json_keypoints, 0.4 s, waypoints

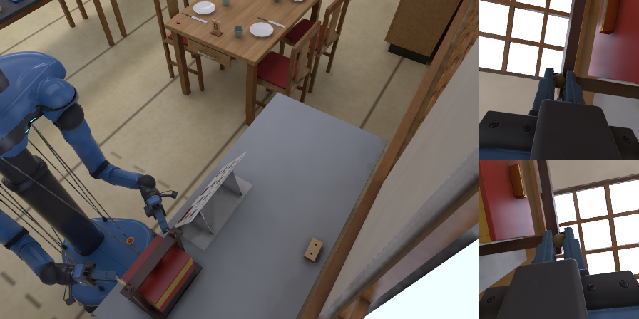R 540 -118 300, 87 49 0, 0 0 100, 16. L 575 124 301, 86 -50 0, 0 0 -100, 16. Base. Camera 1114 -180 1531, -31 48 -82, 84 54 0
{"right": {"points": [435.7, -177.6, 299.8, 540.1, -118.2, 282.1, 540.0, -118.3, 318.2]}, "left": {"points": [471.0, 184.3, 301.1, 574.6, 123.8, 283.1, 574.6, 123.8, 319.4]}, "base": [0.0, 0.0, 0.000]}

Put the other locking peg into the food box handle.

{"right": {"points": [440.1, -177.0, 299.8, 544.5, -117.8, 290.0, 544.4, -117.8, 310.4]}, "left": {"points": [471.7, 184.1, 300.8, 575.2, 123.2, 291.3, 575.2, 123.3, 311.6]}, "base": [-0.2, -0.1, 0.000]}
